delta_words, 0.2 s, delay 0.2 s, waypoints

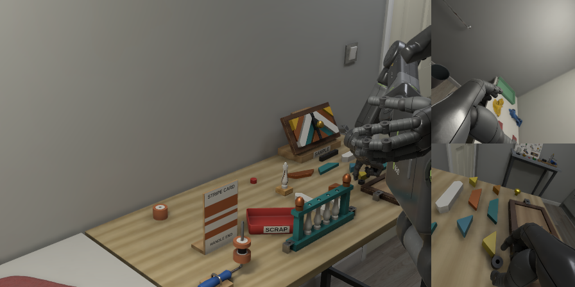R 533 908 1937, -14 95 29, 90 1 43, 26, tips 15 18 124, 15 74 126, 6 44 74, -10 40 66, -21 39 59. L 245 315 893, -91 9 41, 39 -18 90, 96, tips 15 12 123, 21 -106 124, 4 -106 125, -13 -107 122, -28 -104 102. Base. Camera 942, 0 37 93, 100 0 0

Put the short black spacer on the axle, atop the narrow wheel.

R right 1 down 16 away 1 tipaway 0 close 11t500506500i499489500m500500500r500500499l499500500 L right 0 tipaway 0 B500500500
